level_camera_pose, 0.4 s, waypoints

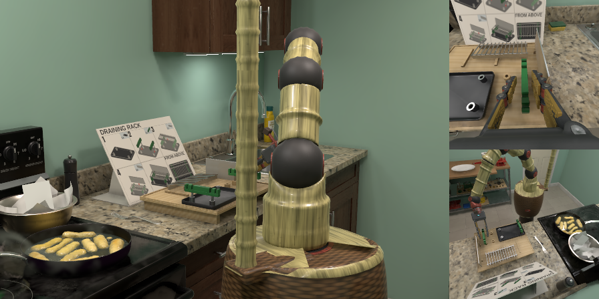R 78 487 2018, -68 59 43, 53 -1 85, 37. Base. Camera 579, 0 20 98, 100 0 0
R519622755432559543553499585037 B500500500

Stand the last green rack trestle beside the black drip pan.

R519622754432559543553499585000
